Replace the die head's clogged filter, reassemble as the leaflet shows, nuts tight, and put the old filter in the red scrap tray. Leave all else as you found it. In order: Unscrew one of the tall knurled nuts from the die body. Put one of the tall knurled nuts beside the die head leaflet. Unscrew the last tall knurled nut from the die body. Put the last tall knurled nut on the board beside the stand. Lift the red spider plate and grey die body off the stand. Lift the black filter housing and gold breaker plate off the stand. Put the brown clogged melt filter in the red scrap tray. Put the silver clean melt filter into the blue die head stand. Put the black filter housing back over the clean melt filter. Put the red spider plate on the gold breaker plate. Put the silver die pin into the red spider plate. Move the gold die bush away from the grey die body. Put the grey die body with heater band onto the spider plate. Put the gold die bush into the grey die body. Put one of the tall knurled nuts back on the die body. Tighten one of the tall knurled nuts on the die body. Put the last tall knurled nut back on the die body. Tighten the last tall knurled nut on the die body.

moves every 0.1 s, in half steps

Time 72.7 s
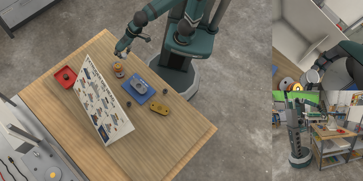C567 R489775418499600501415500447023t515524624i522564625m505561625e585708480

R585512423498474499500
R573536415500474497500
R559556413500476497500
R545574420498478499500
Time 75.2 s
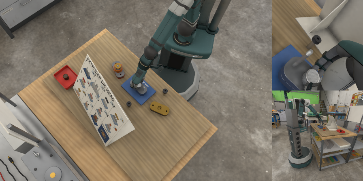C567 R507815391500600500432500426024t516524624i520564625m504561625e572709467

hold
R500502500t500514497i500490497
hold
hold
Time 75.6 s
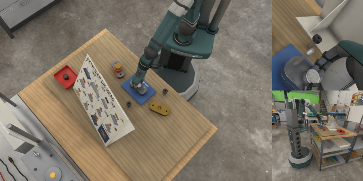C567 R507815391500600500432500426024t515524624i521564625m504561625e571709466

hold
hold
R500500500500500500500
R500502500
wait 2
R500502500t501512498i500492498
R500504500t500504500i500497500m500499500
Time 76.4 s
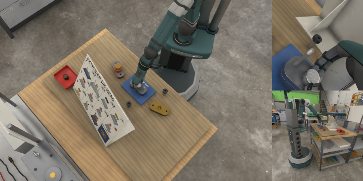C567 R507815391500600500432500427024t515523624i521564625m504561625e571709466

R500502500t500499500i500501500m500501500
R500498500t500497500i500504500m500504500
R503486497t500495500i500505500m500505500
R508470488500498500500t500484499i500519499m500520499
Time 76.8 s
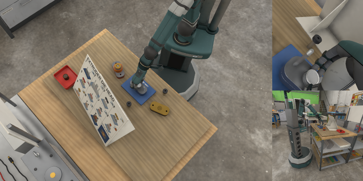C567 R507814391500600500432500426030t515520625i521568626m504564625e572709467

R527470463498490499500t500476499i500527499m500526500
R548480435498484499500t500483500i500522500m500523501
R561492420498480499500m500515500
R569500420497480497500
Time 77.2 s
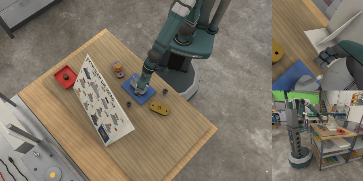C567 R515809380501600500440500420077t515500624i521593626m504590626e573709465

R576506421497480497500
R581510422497480497500
R583518429498480496500
R576524439498482496500
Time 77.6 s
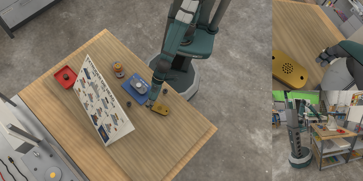C567 R530812364503600499452500412079t515500624i521594626m504594625e572711458

R555530458498488499500
R531532476498494499500
R515522492
hold
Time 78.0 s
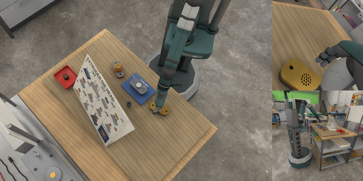C567 R538817358504600499457500410079t515500624i521594626m504594625e572713453

hold
R501500498
hold
hold
R500522500t500504500i500497500m500495500
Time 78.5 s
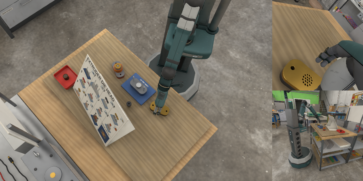C567 R538818358504600498457500410079t515500624i521594626m504594625e572713452

R500542500
R498550499t500504500i500497500m500495500
R500544500t500504500i500497500m500495500
R500526500t500504500i500497500m500495500
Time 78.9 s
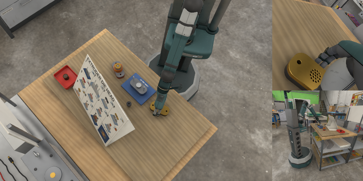C567 R538827358504600499457500410070t515504624i521590626m504588625e570715447

R500510500t500504500i500497500m500495500
Rt500504500i500497500m500495500
Rt500504500i500496500m500495500
Rt500504500
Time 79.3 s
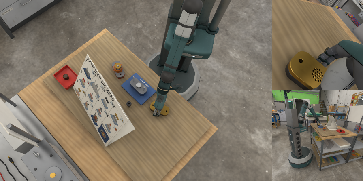C567 R538828358503600498457500409062t515509624i521586626m504585625e569715446

Rt500504500i500496500m500495500
Rt500504500i500496500m500495500
Rt500504500i500496500
Rt500499500i500496500m499500500
Ri500495500m500501500
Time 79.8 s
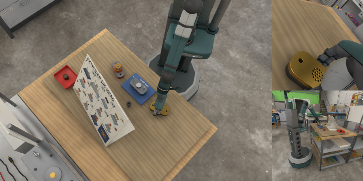C567 R538828358503600498457500409055t515511625i521580626m504583625e569715446

Rt500501500i500499500m500499500
Rt501517498i500490498m500494499
Rt502533493i499480496m500489498
Rt504543487i499472493m500484497
Rm500487497
Rt504543486i499470492m500484497
Rt504542486
hold
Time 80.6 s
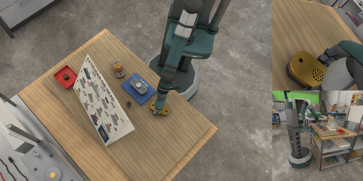C567 R538828358503600498458500409049t515515624i521579625m504580625e569715446

hold
hold
R499484502
R497462503500502500500
R493428502
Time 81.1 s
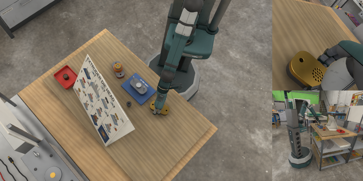C567 R538824359504600499457500410049t515515624i520579625m504580625e570714448

R488404508498504499500
R478390516500506500500
R468392525500508500500
R456404536500512500500
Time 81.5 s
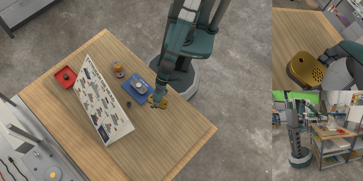C567 R533803363504600498452500412049t515515624i520579625m504579625e574710460

R448418545500516500500
R442430555500518500500
R437442564499520502500
R432458573499522502500
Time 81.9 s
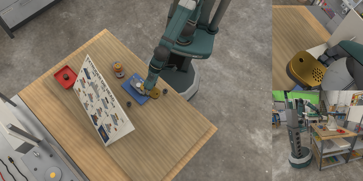C567 R521791374503600497441499419049t515515624i520579625m503579625e577708470

R432476579500522500500
R436498580502522501500
R444514574502520501500t502542486m501485496
R463526552502514501500
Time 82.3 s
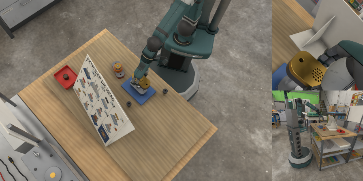C567 R509792389503600497429500429049t515515624i520579625m504580625e580708475

R481526528500508500500
R492516512
hold
hold
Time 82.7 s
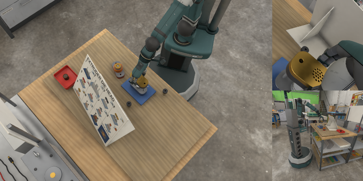C567 R508796391503600497428500431049t514515624i520579625m504580625e579708475

hold
R499494502
hold
hold
R499492502
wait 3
R502500501
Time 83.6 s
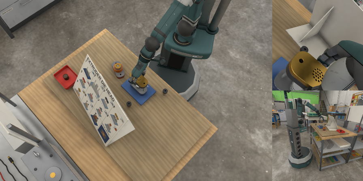C567 R507796391503600497428500431049t514515624i520579625m504580625e579708475

R502506501501502498500
R502508501t505543486
R502506501
R502504501500500500500
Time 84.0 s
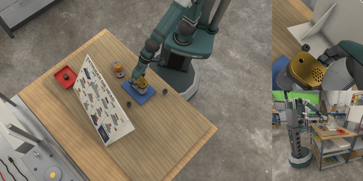C567 R507799392504600497427501431049t514515625i520579625m504580625e578708474

R502502501
R502500501
hold
hold
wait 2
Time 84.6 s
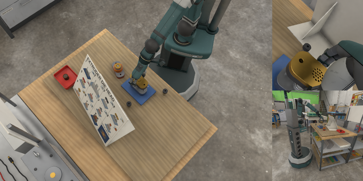C567 R508800391504600497427501431049t514515625i520579625m504580625e578708473

R500496500
R502500501
R502500504
R499498507500502500500
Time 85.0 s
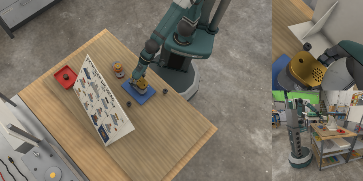C567 R508802392504600497427501431049t514515625i520579625m504580625e577708473

R498496506
R496496502
R496496499
R498496496500500500500
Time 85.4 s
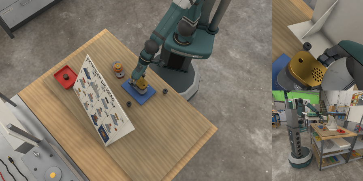C567 R507802391504600497427501431049t515515625i521579625m504579625e577708473

R504494495500498500500
R507494498
R507494501
R505494504
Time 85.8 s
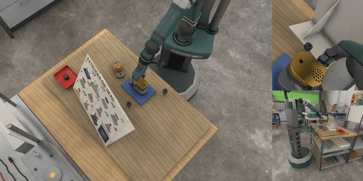C567 R508802391504600497428501431049t514515624i520579625m504580625e577708473

R502494507500502500500
R498494509
R496496507
R495496503
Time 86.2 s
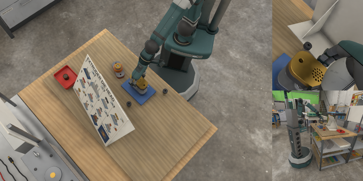C567 R507803392504600497427501431049t515515625i521579625m504580625e577708473

R499498502
R503500500
R503498500
hold
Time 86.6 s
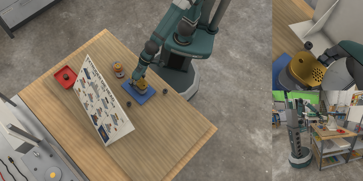C567 R508804391504600497427501431049t514515625i521579625m504580625e576708472

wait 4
R502492501
hold
hold
R502498504
R502502507
